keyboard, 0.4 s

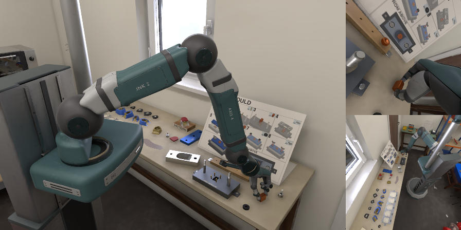R 319 658 690, 15 96 -24, 84 0 55, 13, tips 15 27 124, 15 65 125, 7 43 70. Base. Camera 682, -1 43 90, 100 2 0

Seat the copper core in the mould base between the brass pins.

> w1 i1 e2 j1 x13
